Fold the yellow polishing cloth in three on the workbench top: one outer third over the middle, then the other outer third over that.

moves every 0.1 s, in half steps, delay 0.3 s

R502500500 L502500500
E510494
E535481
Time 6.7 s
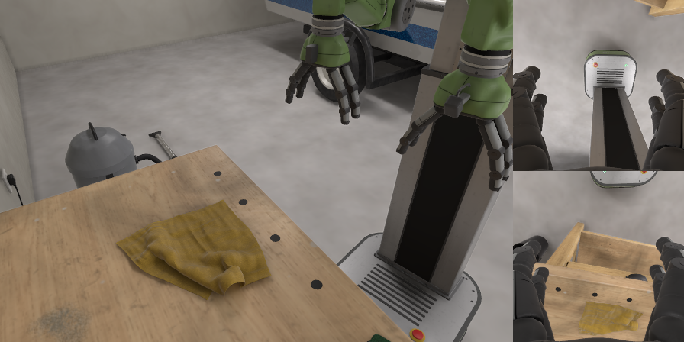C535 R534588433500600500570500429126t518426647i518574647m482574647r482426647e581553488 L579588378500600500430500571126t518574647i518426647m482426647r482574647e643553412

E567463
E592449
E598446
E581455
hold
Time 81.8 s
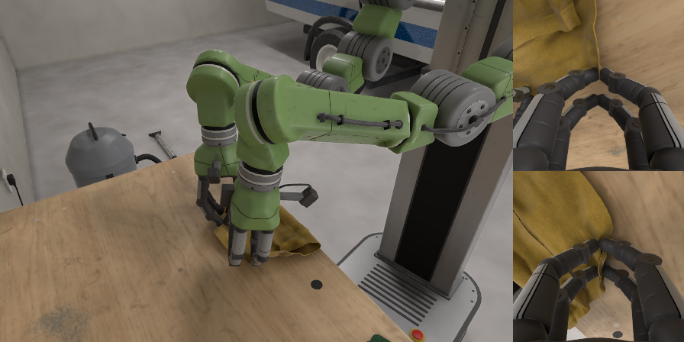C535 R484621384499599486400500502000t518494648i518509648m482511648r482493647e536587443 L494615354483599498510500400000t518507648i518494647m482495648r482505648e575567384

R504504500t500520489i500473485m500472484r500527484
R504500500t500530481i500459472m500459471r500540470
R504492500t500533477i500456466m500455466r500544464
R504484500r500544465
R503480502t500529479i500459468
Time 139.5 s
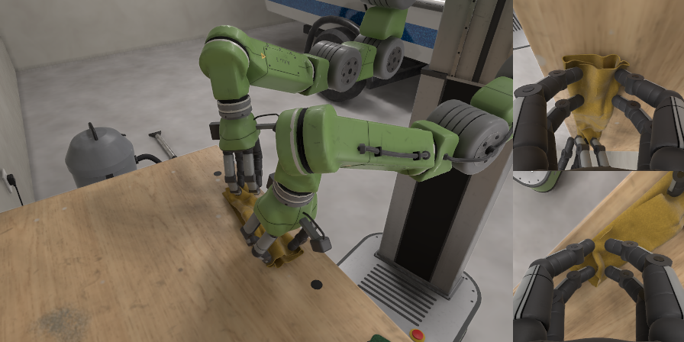C535 R495614398511599488483490402009t518490647i518514646m482515646r482488647e544575455 L506620364484595526414500449035t518525646i518475647m482475647r482525647e583579382

Rt500505500i500496500m500496500r500505500
Rt500504500i500495500m500495500r500506500
Rr500506499
Rt500503499i500493499m500493499
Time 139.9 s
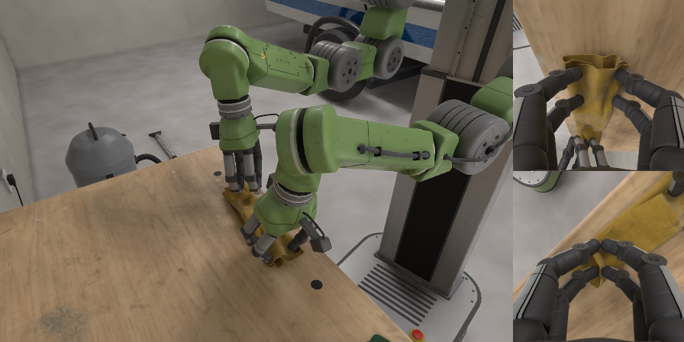C535 R495614398511599488483490402000t518496647i518510647m482510647r482493647e544575455 L506620364484595526414500449035t518525646i518475647m482475647r482525647e583579382

Ri500492499m500492499
Rm500497499r500505498
Ri500493498m500495498
Rt500512494i500485492m500484492r500518491
Rt500522488i500471482m500470483r500532481
Rt500531479i500459469m500457469r500544467
Rt500532477i500457466m500455466r500546463
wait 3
Rm500455466
hold
R502494504
R503490507
R505488508
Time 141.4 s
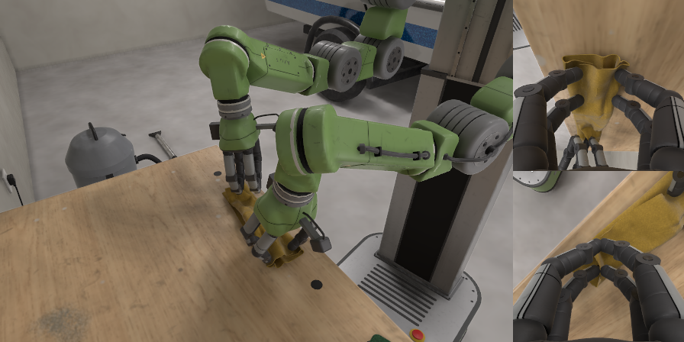C535 R495614398511599488483490402000t518498647i518507648m482509648r482494648e544575455 L506620364484595526414500449035t518525646i518475647m482475647r482525647e583579382

R505488508
R504488512 Li500500499
R505492515
R505492518
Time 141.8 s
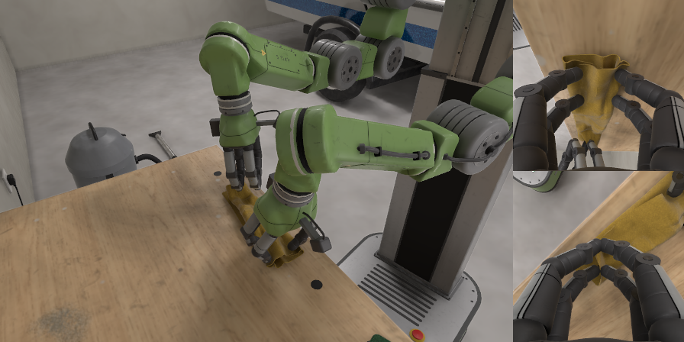C535 R495613399511599488483490402000t518498647i518507648m482509648r482494648e544574455 L506620364484595526414500449035t518525646i518475647m482475647r482525647e583579382

R506492516
R505494510 Li500500501
hold
R502498501
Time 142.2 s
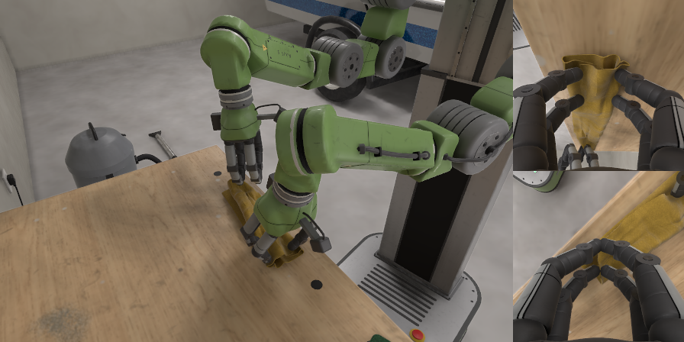C535 R495611402511599488483490402000t518498647i518507648m482509648r482494648e545573457 L506620364484595526414500449035t518525646i518475646m482475647r482525647e583579382

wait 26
Li500500499
hold
hold
Li500500501
Li500500501
hold
hold
hold
hold
hold
hold
R507498507
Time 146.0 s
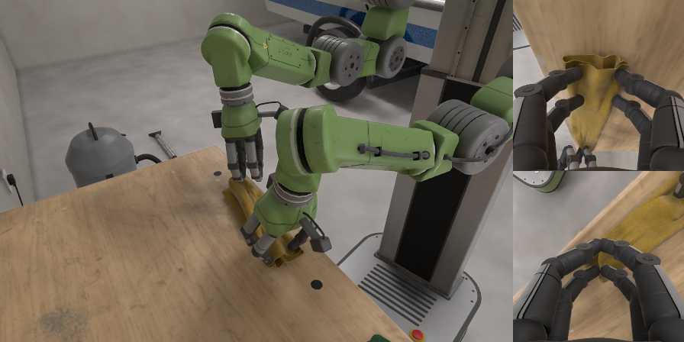C535 R496611403511599488483490402000t518498647i518507648m482509648r482494648e546573458 L506620364484595526414500449035t518525646i518475647m482475647r482525647e583579382

R512500515
R514502519
R514506516
R510510511
R506514506
R502514501
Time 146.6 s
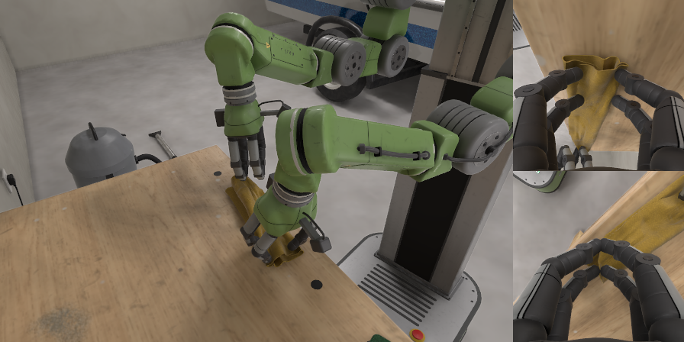C535 R497611405511599488483490402000t518498647i518507648m482509648r482494648e547573459 L506620364484595526414500449035t518525646i518475647m482475647r482525647e583579382

R501512498
R503506499
hold
hold
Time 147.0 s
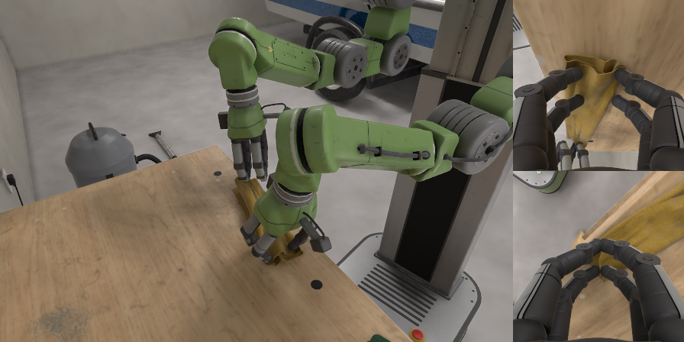C535 R498614406511599488483490402000t518498647i518507648m482509648r482494648e548575461 L506620364484595526414500449035t518525646i518475647m482475647r482525647e583579382

hold
hold
hold
hold
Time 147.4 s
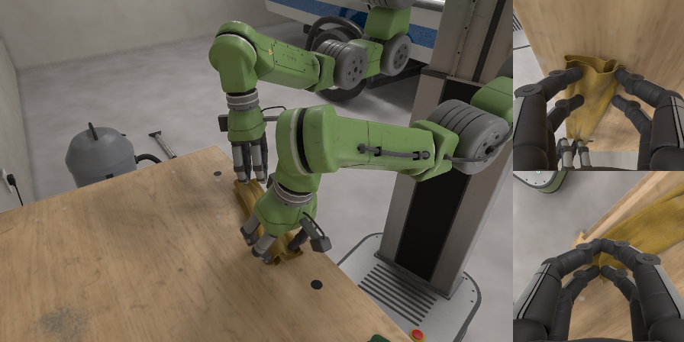C535 R498615406511599488483490402000t518498647i518507648m482509648r482494648e548576461 L506620364484595526414500449035t518525646i518474646m482475647r482525647e583579382

Li500499500
hold
hold
hold
hold
hold
hold
hold
hold
Li500500499
hold
hold
Li500500501
Li500500501
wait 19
R502500494503500499500
R499504487504500498500
R498506485504498498500
R497506486504498498500
R499506487506500499500
R497506486506500499500
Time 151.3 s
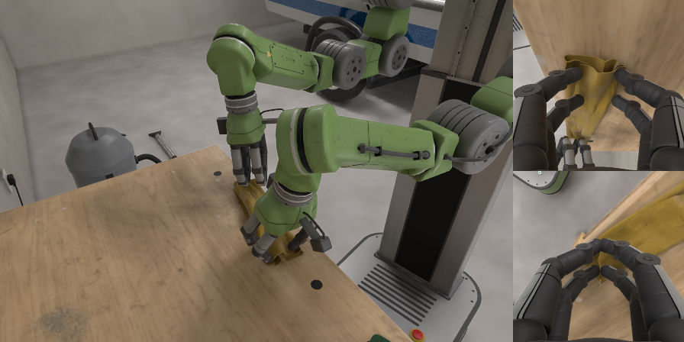C535 R498615405512599490483492402000t518498647i518507648m482509648r482494648e547576459 L506620364484595526414500449035t518525646i518474647m482475647r482525647e583579382

R498508489505500496500
R496508491505498496500e486486484 Le498500499
R496510491e487488487
R497510493501500498500e489492488
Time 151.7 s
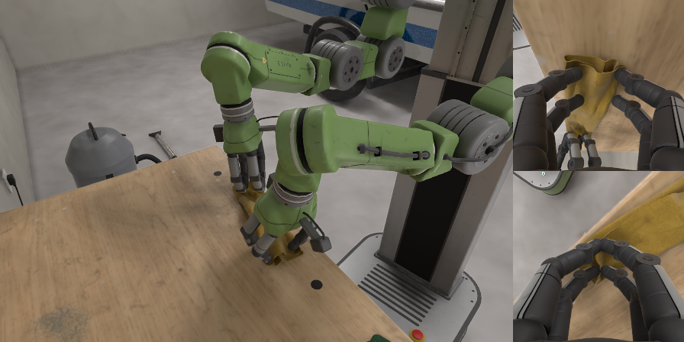C535 R497617402514599494483496401000t518498647i518507648m482509648r482494648e545575456 L506620364484595526414500449035t518525646i518474647m482475647r482525647e583579382

Re492498495
R502502501
R503500499500500500500
hold
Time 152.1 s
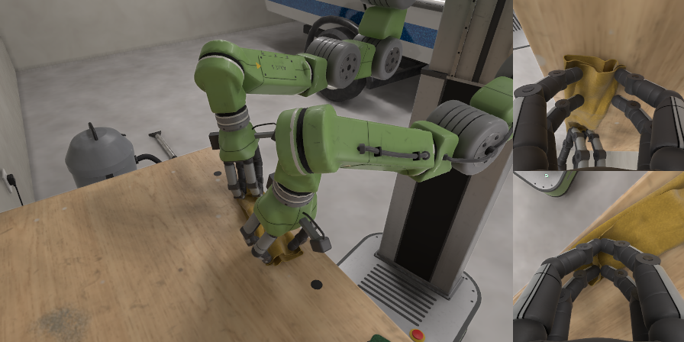C535 R496619400516599496484498401000t518498647i518507648m482509648r482494648e543572453 L506620364484595526414500449035t518525646i518474647m482475647r482525647e583579382

hold
R502500504499508502500t500530479i500457467r500545464
R506500506499514502500t500520486i500468478m500466478r500534476
R507500507497518501500t500498496i500492493m500490493r500508492
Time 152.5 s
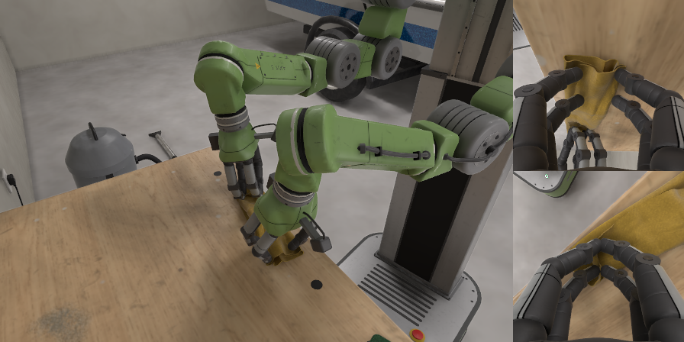C535 R496619400516599496484499401000t518498647i518507648m482509648r482494648e542572453 L506620364484595526414500449035t518525646i518474647m482475647r482525647e583579382

R506500506497518501500t500483500i500511499m500509499r500487498
R506502506499516502500t500483500i500515500m500513499r500484498
R507500504499514502500i500514502m500516501r500483500
R507500504499514502500m500508501r500492501
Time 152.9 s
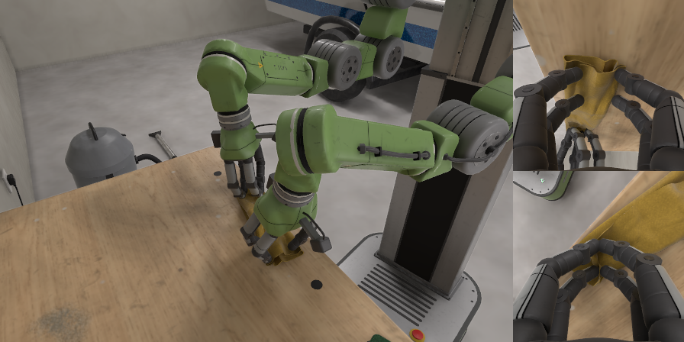C535 R496620401515599493473497404000t518492645i518507645m482509645r482492646e544575455 L506620364484595526414500449035t518525646i518474647m482475647r482525647e583579382

R505498503497516501500m500502501r500498501
R505500503497514501500m500499500
R505498503500510500500r500501500
Rr500501500 Li500501500
